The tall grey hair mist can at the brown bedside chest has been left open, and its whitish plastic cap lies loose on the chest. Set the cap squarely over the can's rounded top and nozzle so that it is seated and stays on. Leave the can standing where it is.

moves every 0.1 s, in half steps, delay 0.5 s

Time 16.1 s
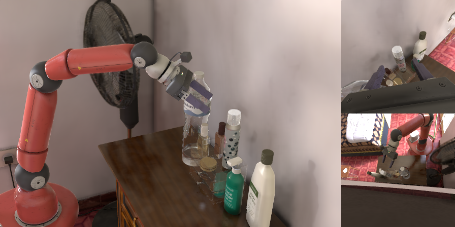C530 R536662539581558488485500401075e410658570

done
